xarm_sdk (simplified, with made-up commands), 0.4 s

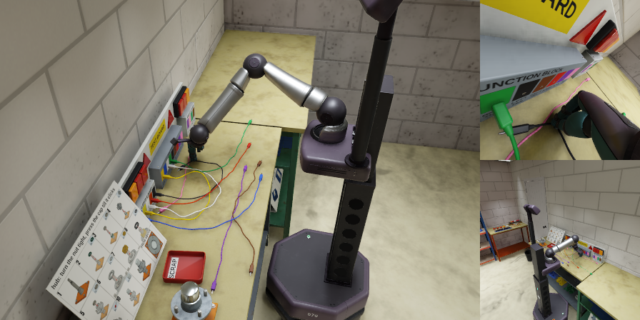R 629 40 875, 0 0 -100, 50 -87 0, 0, tips 14 46 125, 23 46 124, 6 48 126, -10 40 59, -21 39 54. Base. Camera 63 1468 2070, 19 -76 -62, -97 -24 0
arm.set_servo_cartesian([629.4, 39.7, 875.3, 179.9, 0.1, 29.9])
arm.set_gripper_position(0)
arm.move_thumb(14.4, 45.5, 124.6)
arm.move_index(23.4, 45.7, 124.2)
arm.move_middle(6.2, 48.0, 126.0)
arm.move_ring(-9.6, 39.8, 59.4)
arm.move_little(-20.9, 39.4, 54.3)
base.move(0.0, 0.0, 0.0)

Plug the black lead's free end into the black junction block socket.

arm.set_servo_cartesian([626.3, 39.2, 881.5, 179.9, 0.1, 29.9])
arm.move_thumb(22.0, 91.2, 94.7)
arm.move_index(15.4, 25.3, 112.1)
arm.move_middle(2.8, 25.4, 110.0)
arm.move_ring(-9.7, 40.8, 56.8)
arm.move_little(-20.9, 39.9, 52.3)
base.move(0.0, 0.2, 0.0)
